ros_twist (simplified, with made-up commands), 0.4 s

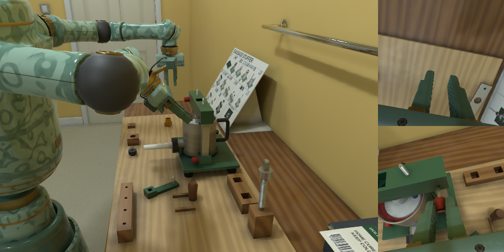R 517 -85 192, 71 1 -71, 1 -100 0, 15. L 524 399 159, 1 0 -100, 100 -3 1, 22. Base. Camera 412 -822 485, 14 91 -39, 99 -15 -1

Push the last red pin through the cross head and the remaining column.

right_twist: {linear: {x: 0.035, y: 0.000, z: 0.002}, angular: {x: 0.00, y: 0.00, z: -0.02}}
right_gripper: {position: 0.009}
left_twist: {linear: {x: 0.000, y: 0.000, z: 0.000}, angular: {x: 0.00, y: 0.00, z: 0.00}}
left_gripper: {position: 0.022}
cmd_vel: {linear: {x: 0.000, y: 0.000}, angular: {z: 0.000}}
